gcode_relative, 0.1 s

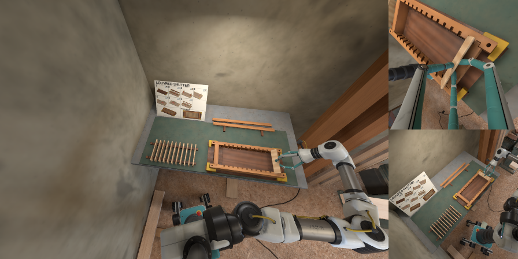R 278 -621 93, 19 49 -85, -30 -79 -53, 18, tips 0 -4 199, 18 11 200, -17 12 199. Base. Camera 115 -27 997, 50 -10 -86, -21 -98 -1

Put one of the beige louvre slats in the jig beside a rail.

G91 G1 X0.0 Y0.0 Z0.0 A0.0 B0.0 C0.0 S14.6
